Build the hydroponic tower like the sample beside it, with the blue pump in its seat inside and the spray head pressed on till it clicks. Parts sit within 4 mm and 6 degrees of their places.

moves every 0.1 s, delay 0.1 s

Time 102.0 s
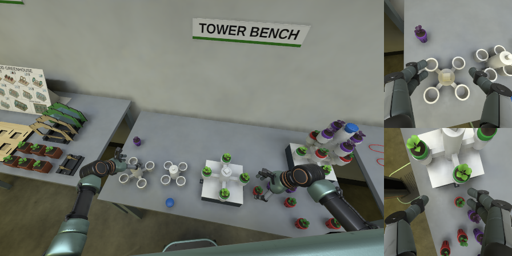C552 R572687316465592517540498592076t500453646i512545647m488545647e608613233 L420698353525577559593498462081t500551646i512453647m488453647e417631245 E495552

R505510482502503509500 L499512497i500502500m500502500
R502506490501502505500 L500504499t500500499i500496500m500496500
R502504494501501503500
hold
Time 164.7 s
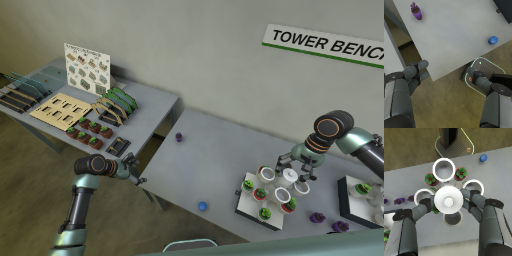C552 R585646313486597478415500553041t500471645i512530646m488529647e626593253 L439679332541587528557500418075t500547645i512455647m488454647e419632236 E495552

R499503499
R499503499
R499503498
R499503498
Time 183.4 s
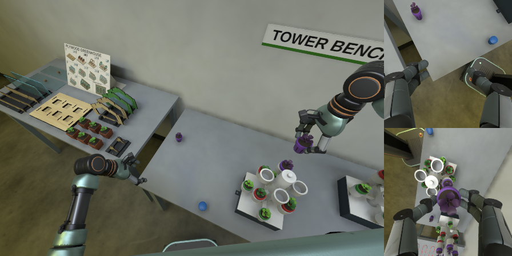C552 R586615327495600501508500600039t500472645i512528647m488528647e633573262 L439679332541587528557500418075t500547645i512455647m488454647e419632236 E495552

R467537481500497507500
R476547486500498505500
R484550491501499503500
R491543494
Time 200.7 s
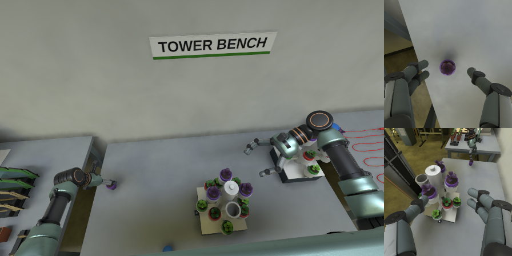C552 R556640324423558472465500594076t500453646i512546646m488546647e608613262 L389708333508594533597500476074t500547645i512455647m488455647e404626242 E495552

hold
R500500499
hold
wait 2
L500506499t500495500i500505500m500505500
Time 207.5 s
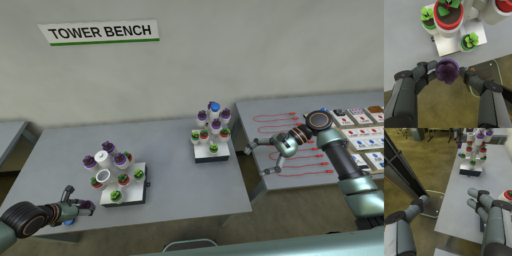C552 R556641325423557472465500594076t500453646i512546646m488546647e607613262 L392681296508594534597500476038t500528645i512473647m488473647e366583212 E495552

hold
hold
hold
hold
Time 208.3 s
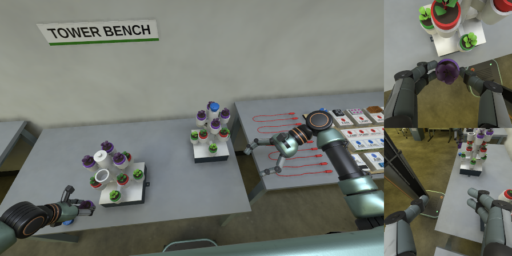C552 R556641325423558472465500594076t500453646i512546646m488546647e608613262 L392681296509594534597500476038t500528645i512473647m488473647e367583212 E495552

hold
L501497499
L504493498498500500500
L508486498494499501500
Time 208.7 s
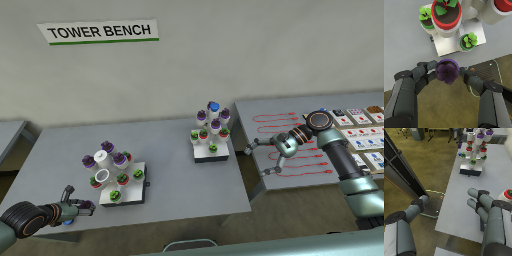C552 R556641324423558472465500594076t500453646i512546646m488546647e608613262 L392681296509594534597500476038t500528645i512473647m488473647e367583212 E495552

L513476499491498502500
L518465502489498502500
L522457505489497502500
L523451509491497501500
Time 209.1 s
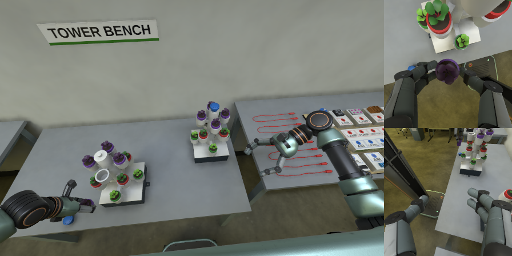C552 R556641325423558472465500594076t500453646i512546646m488546647e608613262 L397672296506597523597499478038t500528645i512473647m488473647e364579218 E495552

L521451513495498500500
L518450517499498500500
L516454522503498500500
L513458528508499499500
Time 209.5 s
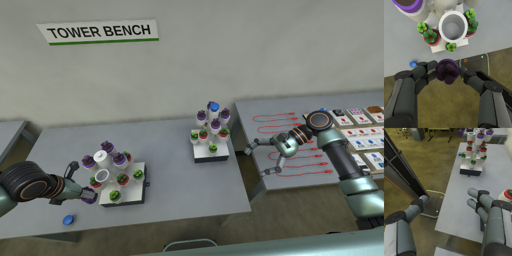C552 R556641324423558472465500594076t500453646i512546646m488546647e608613262 L406652301504599516598498481038t500528645i512473647m488473647e363580225 E495552

L509469534512499498500
L504483535513499499500
L502502527510499499500
L501514515
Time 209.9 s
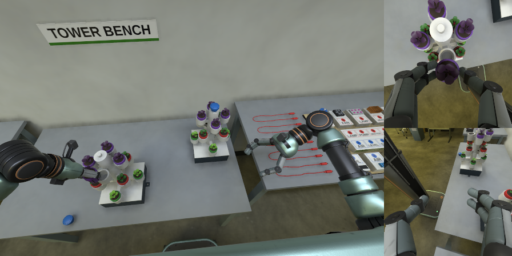C552 R556641324423558472465500594076t500453646i512546646m488546647e608613262 L410639315506596529599499483038t500528645i512473647m488473647e368592229 E495552

L500514504502500500500
L500507500
L499502498
hold
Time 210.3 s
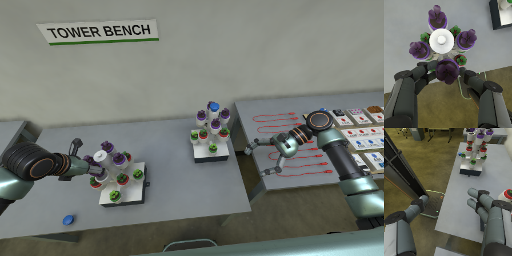C552 R556641324423558472465500594076t500453646i512546646m488546647e608613262 L410644319506594533599500483038t500528645i512473647m488473647e375603227 E495552

hold
hold
L501504499
L501510498501500500500
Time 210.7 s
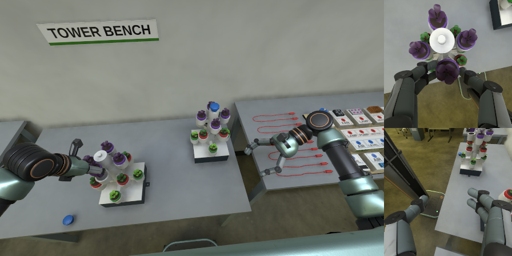C552 R556641324423558472465500594076t500453646i512546646m488546647e608613262 L410644319506594533599500483038t500528645i512473647m488473647e375603227 E495552

L500515498
L500517499
L500516499
L500513499
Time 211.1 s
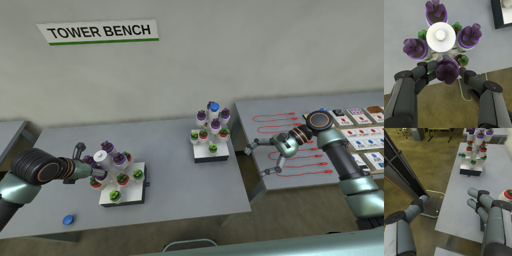C552 R556641324423558472465500594076t500453646i512546646m488546647e608613262 L410650319506594534599500483038t500528645i512473647m488473647e380608225 E495552

L500508499
L500504499
Lt500492499i500508498m500507498
hold
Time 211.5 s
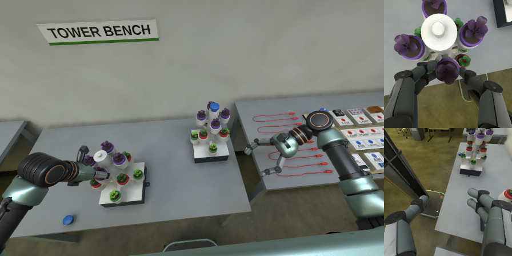C552 R556641324423558472465500594076t500453646i512546646m488546647e608613262 L410654319506594534599500483038t500528645i512473647m488473647e383611224 E495552

hold
L500498499t500496499i500504499m500503499
L500496499t500500499i500499500m500499500
L500492499t500501499i500498500m500498500
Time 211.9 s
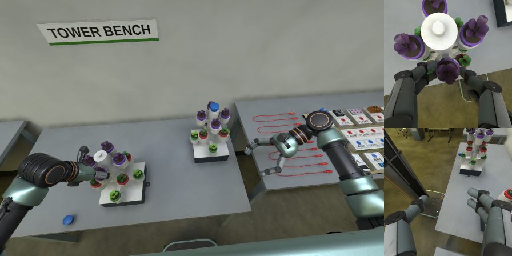C552 R556641324423558472465500594076t500453646i512546646m488546647e608613262 L410654319506594534599500483039t500529646i512473647m488473646e383611224 E495552

L500485499t500502499i500497500m500497500
L500475499t500503500i500496500m500496500
L499465499t500508500i500492500m500492500
L496454498498499501500t500513500i500487500m500487500
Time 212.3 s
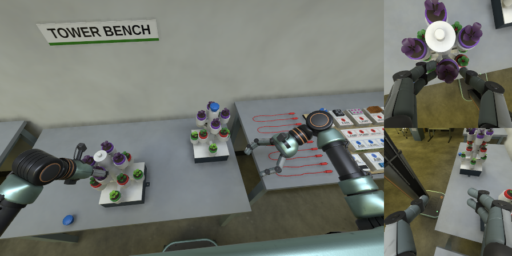C552 R556641324423558472465500594076t500453646i512546646m488546647e608613262 L410648319506594534599500483044t500531645i512470647m488470646e378607225 E495552

L492448498496498501500t500511500
L483453498492496501500
L473463498489494501500
L464490498488492500500
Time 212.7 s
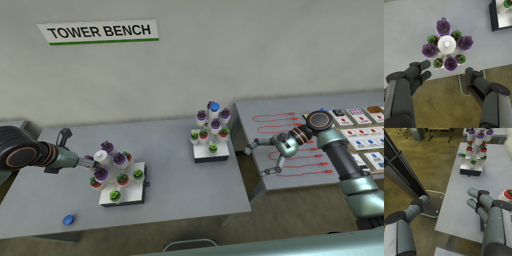C552 R556641324423558472465500594076t500453646i512546646m488546647e608613262 L406629319503596529599501486067t500543645i512458647m488458646e365587234 E495552

L459516497488491500500
L459534495490491500500
L463540493494493500500
L466543491497493501500
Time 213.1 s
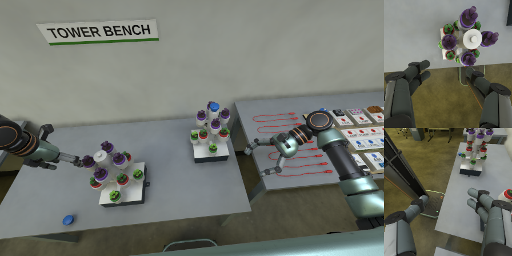C552 R556641324423558472465500594076t500453646i512546646m488546647e608613262 L393631318501599514600499497069t500544645i512457647m488457646e363583235 E495552

L466545489499493501500
L468545487501493501500
L469543485502494501500
L470543484504494501500
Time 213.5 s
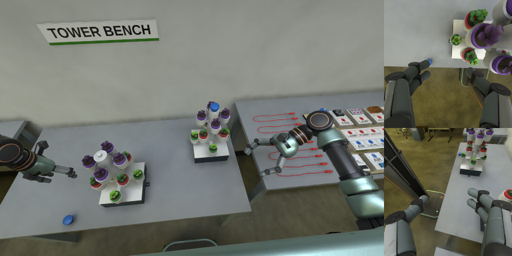C552 R556641324423558472465500594076t500453646i512546646m488546647e608613262 L377651314499599511600500508069t500544645i512457647m488457646e363581230 E495552

L470544482505494501500
L471543480505495501500
L473543479506495501500
L474543478507495502500
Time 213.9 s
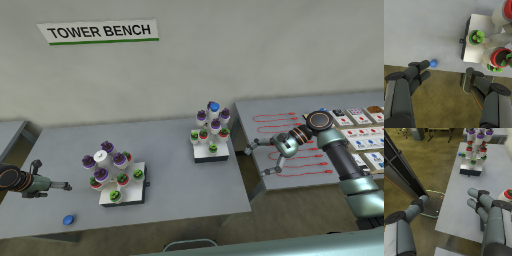C552 R556641324423558472465500594076t500453646i512546646m488546647e609613262 L364670307498599516599500516069t500544645i512457647m488457646e363580225 E495552

L476545476507495502500
L478545477507495502500
L480546477508496502500
L484548480507496502500
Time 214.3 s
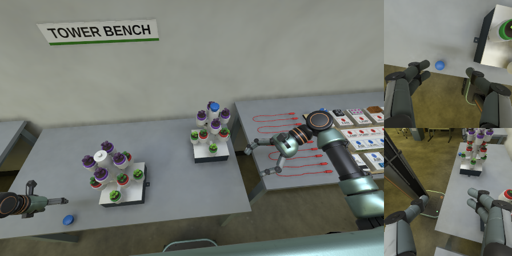C552 R556641324423558472465500594076t500453646i512546646m488546647e609613262 L354688299494597525597500523069t500544645i512457647m488457646e368589218 E495552

L488546484505497502500
L494541490503498502500
L497532494502499501500
L500519498
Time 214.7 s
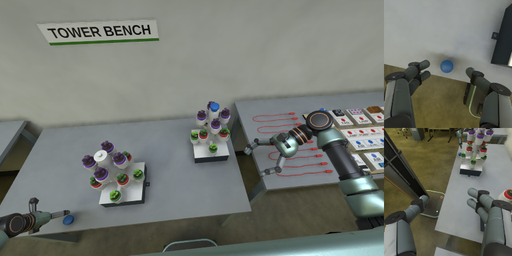C552 R556641325423558472465500594076t500453646i512546646m488546647e608613262 L348708292491594532596500527069t500544645i512457647m488457646e379604216 E495552

L500509499
L500503499
hold
hold
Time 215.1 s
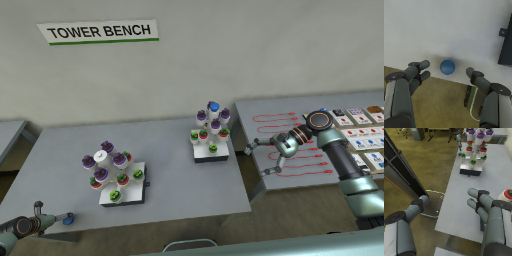C552 R556641324423558472465500594076t500453646i512546646m488546647e608613262 L348713292491594533596500527069t500544645i512457647m488457646e383609218 E495552

hold
L501506499t500495500i500505500m500505500
L500514500
L500523500t500495500m500505500
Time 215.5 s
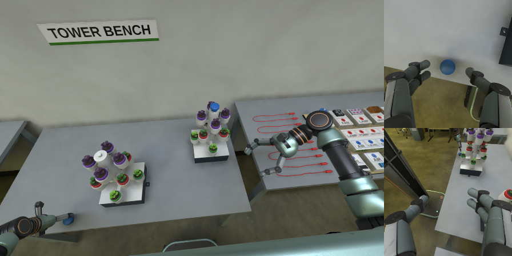C552 R556641324423558472465500594076t500453646i512546646m488546647e608613262 L348715292491594533596500527066t500542645i512459647m488459646e383610218 E495552

L500528500501500501500t500495500i500505500m500505500
L500526499t500495500i500505500m500505500
L501520499t500495500i500505500m500505500
L500511499t500495500i500505500m500505500
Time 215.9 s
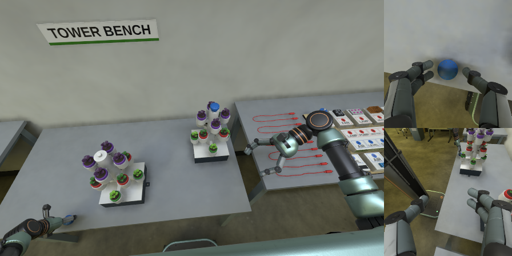C552 R556641324423558472465500594076t500453646i512546646m488546647e608613262 L348726292490594533596500527054t500536645i512465647m488465646e390617225 E495552

L501505499t500495500i500505500m500505500
L500501499t500495500i500505500m500505500
Lt500495500i500505500m500505500
Lt500495500i500505500m500505500
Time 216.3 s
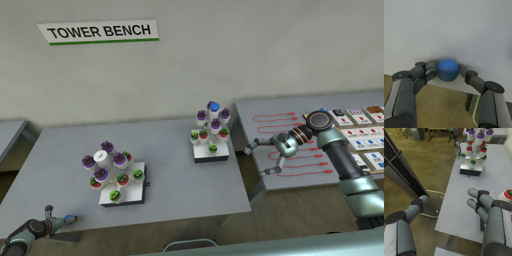C552 R556641324423558472465500594076t500453646i512546646m488546647e608613262 L348728292490594533596501527043t500530645i512470647m488470647e391618229 E495552

Lt500495500i500506500m500505500
Lt500501500i500506500m500501500
Lt500498499i500502499m500502499
Lt500493498i500504498m500505499
L500499499t500488497i500505498m500507498
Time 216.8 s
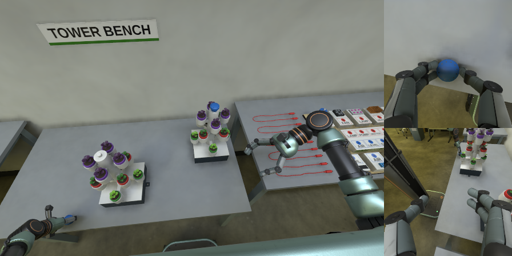C552 R556641324423558472465500594076t500453646i512546646m488546647e608613262 L348728292490594533596501527039t500530646i512474647m488473647e391618229 E495552

L500497499t500491498i500505499m500505499
L500492499
L500484500500501500500i500506499m500506499
L501473501499501499500
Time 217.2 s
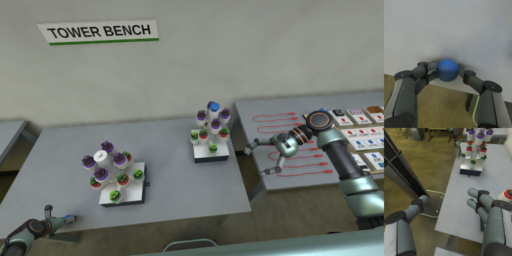C552 R556641324423558472465500594076t500453646i512546646m488546647e608613262 L348727292490594533596501527037t500527645i512473647m488473646e391618227 E495552

L501462503499502499500t500492498
L504452508498503498500
L507447513497505498500t500491498i500507498m500507498
L511446517497506497500t500490497i500508498m500508498
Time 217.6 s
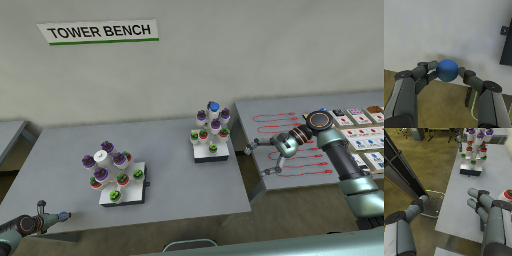C552 R556641324423558472465500594076t500453646i512546646m488546647e608613262 L349713294492594532597500525037t500527645i512474647m488473646e383610219 E495552

L513447520496508497500
L515450521496509496500t500489497
L517449522496509497500
L519450522496510497500
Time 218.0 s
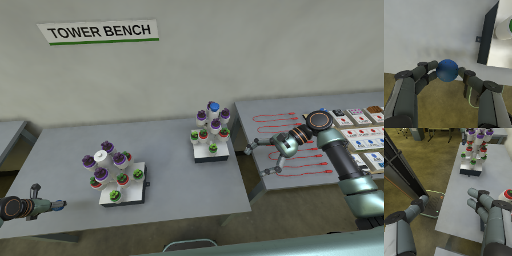C552 R556641325423558472465500594076t500453646i512546646m488546647e608613262 L353694300497596528599498516036t500527645i512474646m488473646e372596219 E495552

L521450523496511497500
L522451522497512498500
L523453520497512498500
L525452519498512499500
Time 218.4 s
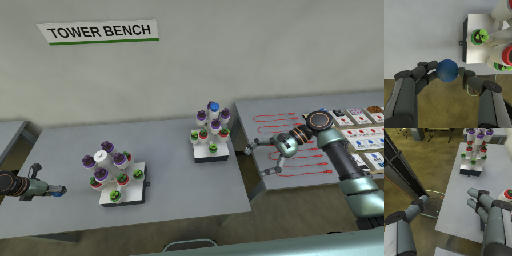C552 R556641324423558472465500594076t500453646i512546646m488546647e608613262 L362672311505598521600495500036t500527645i512474646m488473646e364584225 E495552

L526452519499512499500
L527453517499513499500
L528454516500513499500
L531454516501514500500
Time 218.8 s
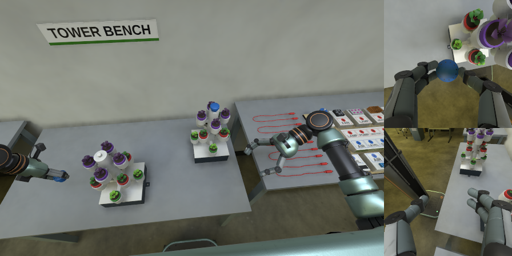C552 R556641324423558472465500594076t500453646i512546646m488546647e608613262 L373653319510598517598493482036t500527645i512474646m488473646e362579231 E495552

L532455515502514500500
L534457513503515500500
L536458513505516500500
L539463513506517500500
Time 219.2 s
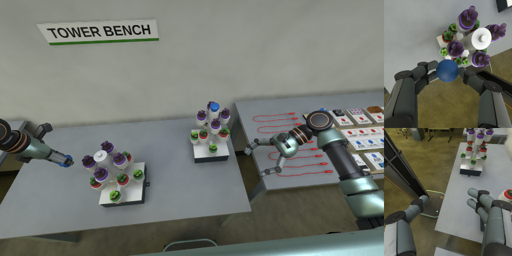C552 R556641324423558472465500594076t500453646i512546646m488546647e608613262 L384636325513598517594494466036t500527645i512474646m488473646e364585237 E495552

L540472513507517499500
L539492513508515498500
L535511512507513498500
L522524507505508499500
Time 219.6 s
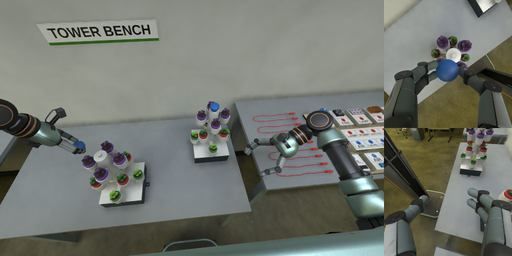C552 R556641324423558472465500594076t500453646i512546646m488546647e608613262 L402624331519595523581498442036t500527645i512474646m488473646e372599246 E495552

L510527503
L502520499501501500500
L501511499
hold
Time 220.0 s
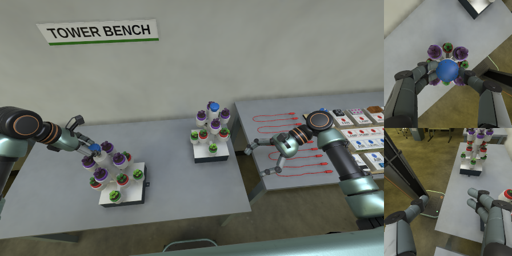C552 R556641324423558472465500594076t500453646i512546646m488546647e608613261 L408633333522594526577500436036t500527645i512474646m488473646e381609246 E495552

L500500499
hold
hold
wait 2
L499499498
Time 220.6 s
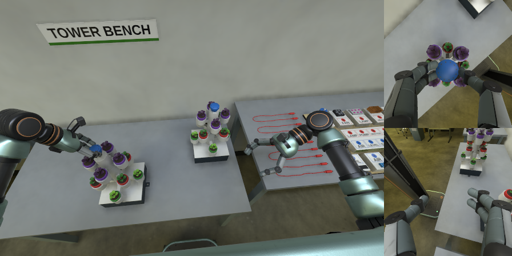C552 R556641324423558472465500594076t500453646i512546646m488546647e608613262 L408634334522594526576500436036t500527645i512474646m488473646e381610246 E495552

hold
L500499498
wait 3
L500500499
L500502500
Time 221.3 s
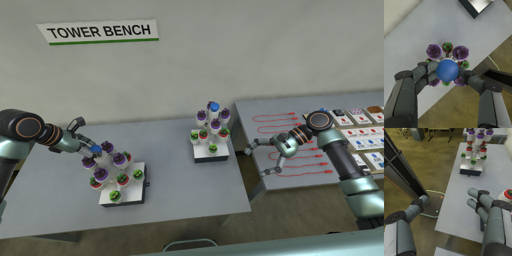C552 R556641324423558472465500594076t500453646i512546646m488546647e608613262 L408634333522594526576500436036t500527645i512474646m488473646e381609246 E495552

L501504500
L501505499
L501505499
L500504499
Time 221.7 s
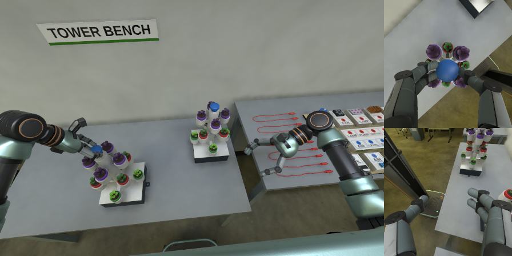C552 R556641324423558472465500594076t500453646i512546646m488546647e608613262 L408636334522594526576500436036t500527645i512474646m488473646e382610246 E495552

L499504499
L499505499
L499505499
L500505499
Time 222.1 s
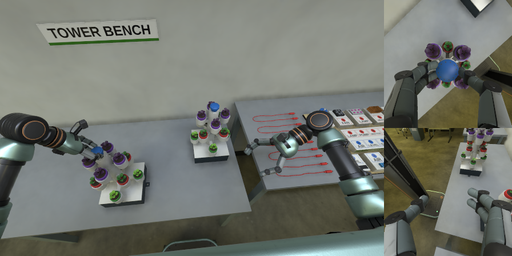C552 R556641324423558472465500594076t500453646i512546646m488546647e608613262 L408638334522594526576500436036t500527645i512474646m488473646e383611245 E495552

L500503499
hold
hold
Lt500495499i500504499m500504499
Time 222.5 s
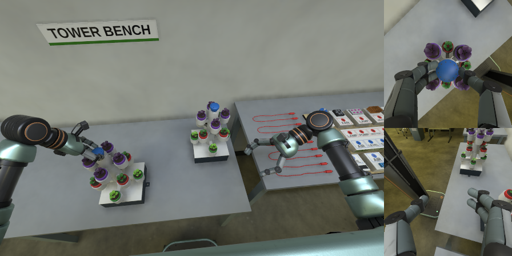C552 R556641324423558472465500594076t500453646i512546646m488546647e608613262 L408639334522594526576500436036t500527645i512474646m488474646e383612245 E495552

L500499499t500501500i500501500m500501500
L500495499t500502500i500498500m500498500
L499491499t500502500i500497500m500497500
L498488500t500503500i500496500m500496500
L495488502501500499500t500505500i500494500m500494500
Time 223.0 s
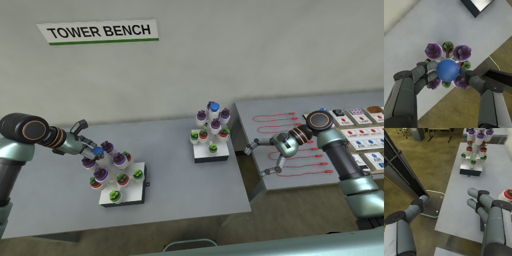C552 R556641324423558472465500594076t500453646i512546646m488546647e608613262 L408637334522594526576500436041t500530645i512472647m488471646e383611245 E495552

L491490506
L486494510
L485497511t500502500
L486499510
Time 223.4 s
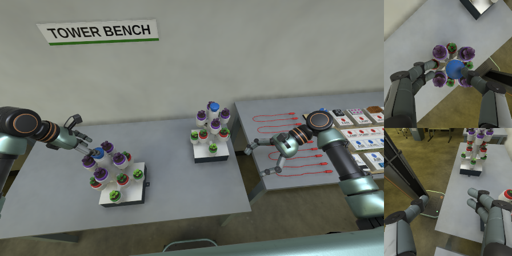C552 R556641324423558472465500594076t500453646i512546646m488546647e608613262 L404634337523594526576500436050t500534645i512467647m488467646e381608248 E495552

L491500506
L495501503
L498504500
L499507499
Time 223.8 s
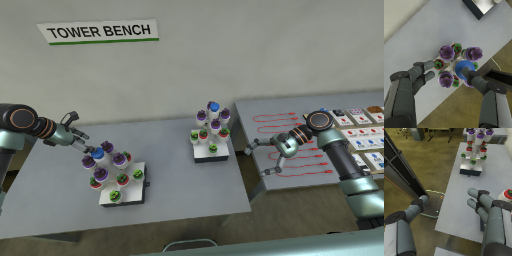C552 R556641324423558472465500594076t500453646i512546646m488546647e608613262 L401635340523594526576499435052t500536645i512467647m488466646e381608250 E495552

L500510499
L499512499
L498513500t500500501
L498515500t500501502
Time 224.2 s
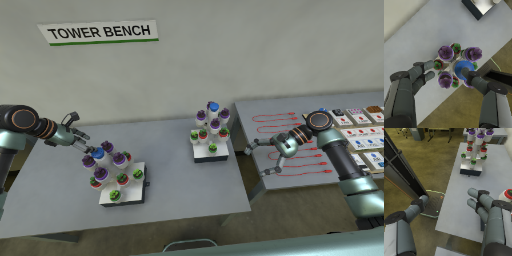C552 R556641325423558472465500594076t500453646i512546646m488546647e607613263 L400635341524593526576499435051t500534644i512467647m488466646e381609251 E495552

hold
hold
Lt500502503
hold
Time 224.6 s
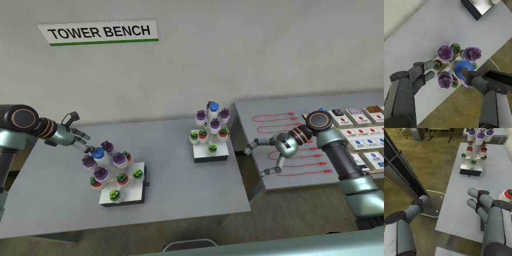C552 R556641325423558472465500594076t500453646i512546646m488546647e607613263 L400636341525593526576497435050t500534644i512467647m488466646e381609252 E495552

hold
L498511500
L498507500t500503503
L498504500
L498500500
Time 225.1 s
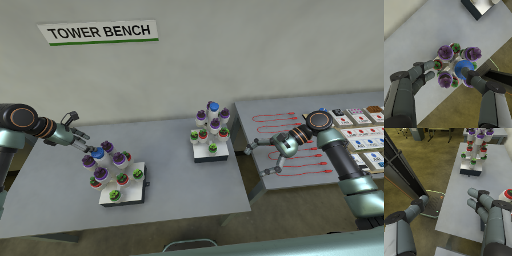C552 R556641325423558472465500594076t500453646i512546646m488546647e607613263 L400635341525594525576497435051t500534646i512467647m488466646e381608252 E495552

L499494499t500502501
L499488497501499503500
L490483491499499505500t500499499
L479483485496498507500t500498498
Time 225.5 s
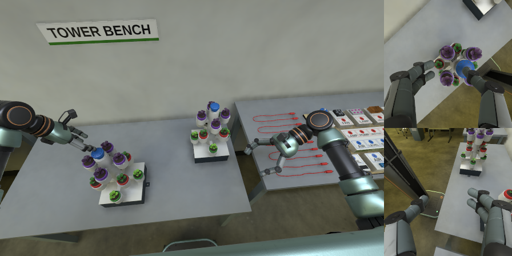C552 R556640324423558472465500594076t500453646i512546646m488546647e609613261 L400632339522594526577500436053t500537648i512467647m488466646e380607251 E495552

L466488479494497509500
L457494475492495511500
L454499475492495512500
L454501475492495513500
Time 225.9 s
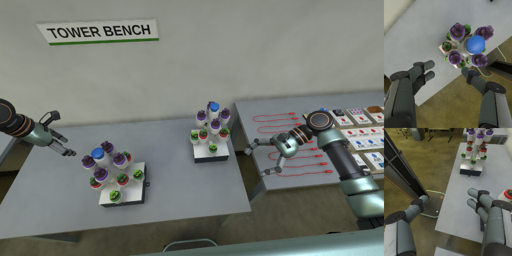C552 R556641324423558472465500594076t500453646i512546646m488546647e609613262 L385628331507598518580505440051t500535646i512467647m488466646e372597247 E495552

L456503476492496512500
L459503477492496512500
L466502481494497510500
L474501485495497508500
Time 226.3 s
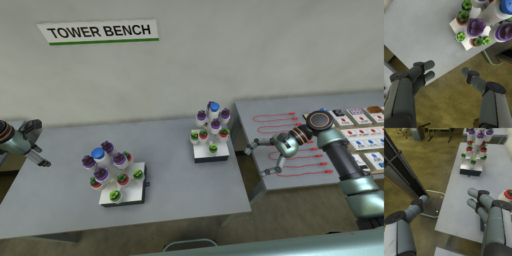C552 R556641324423558472465500594076t500453646i512546646m488546647e609613262 L367629322490599507582512444051t500535646i512467647m488466646e365586241 E495552

L484501490
L493500494498499502500
L498499497
L500499499500500501500
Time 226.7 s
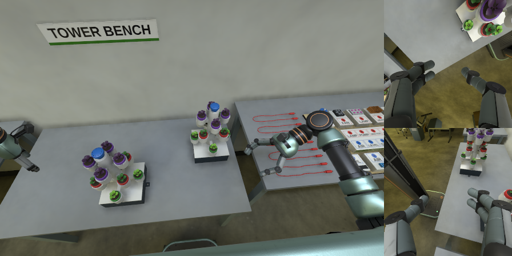C552 R556641324423558472465500594076t500453646i512546646m488546647e609613262 L361630319485599502582514445051t500535646i512467647m488466646e363581239 E495552

hold
hold
L501499498
hold
